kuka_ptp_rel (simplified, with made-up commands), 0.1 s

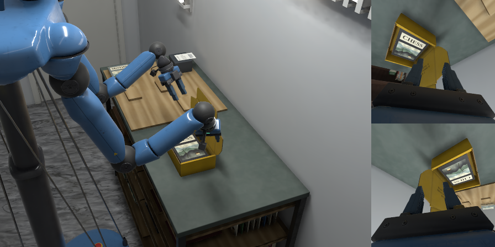R joints 6 15 109 25 -105 -61, 562 -175 221, 32 38 -87, -89 44 -13, 46. L joints 5 15 109 25 -105 -58, 561 167 219, 31 -38 -87, 88 47 11, 46. Torso joints 845. Base. Camera 22 -1282 1189, 30 75 -59, 93 -36 1

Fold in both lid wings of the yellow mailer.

R: PTP_REL {A1 0.92, A2 3.11, A3 -5.61, A4 2.88, A5 0.38, A6 -8.83}
L: PTP_REL {A1 0.96, A2 3.34, A3 -5.91, A4 2.97, A5 0.33, A6 -9.76}
